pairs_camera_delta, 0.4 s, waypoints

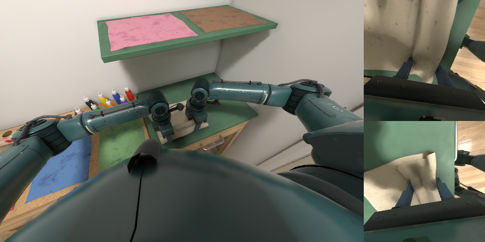R 56 15 594, -5 60 80, 39 74 -54, 56. L -67 62 561, 5 57 82, 39 75 -54, 55. Base. Head -13 54. Camera 1308, 0 -59 -81

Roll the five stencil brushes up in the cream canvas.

R: position x=+0 y=-2 z=-2 rotation rx=+0.0 ry=-0.4 rz=+0.3 grip=+10 | L: position x=+0 y=-1 z=-3 rotation rx=+0.0 ry=+0.3 rz=+0.5 grip=+11 | base forward=+0 left=+0 turn_left=+0.0
